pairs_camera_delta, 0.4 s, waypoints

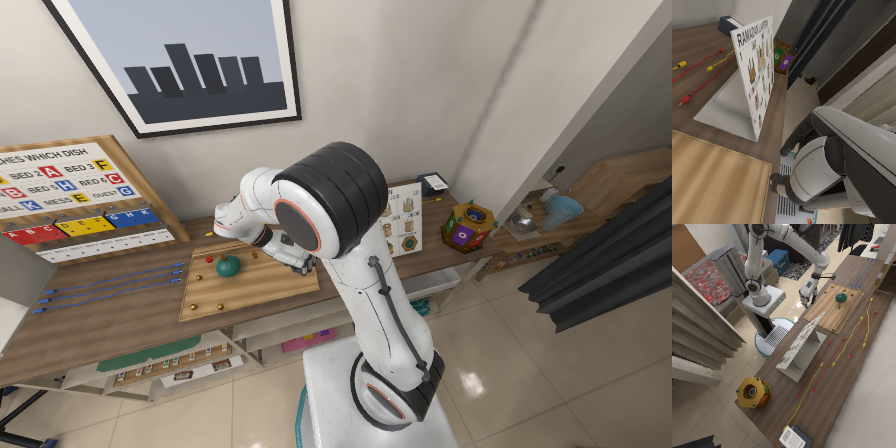R -121 140 775, 2 66 75, 100 -3 0, 20, tips 21 38 176, 22 96 178, 9 62 105, -14 57 93, -31 55 84. Base. Head -15 48. Camera 1596, 0 -67 -74

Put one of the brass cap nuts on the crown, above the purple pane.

position x=-142 y=+51 z=-12 rotation rx=-0.8 ry=-4.9 rz=-3.7 grip=-1 thumb thumb_x=+0 thumb_y=+1 thumb_z=+0 index index_x=+0 index_y=+0 index_z=+0 middle middle_x=+0 middle_y=+0 middle_z=+0 ring ring_x=+0 ring_y=+0 ring_z=+0 little little_x=+1 little_y=+0 little_z=-1 | head pan=-0.1 tilt=+0.0
